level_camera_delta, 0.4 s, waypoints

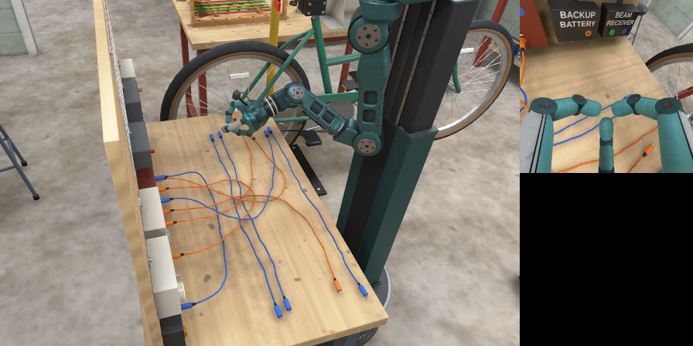R -67 797 1121, -74 62 26, 45 17 88, 16, tips 0 -16 137, 14 8 137, -14 8 137. Base. Camera 938, 3 66 75, 100 -5 0

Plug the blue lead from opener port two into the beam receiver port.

R589566574510528457501t500500500i500500500m500500500 B500500500
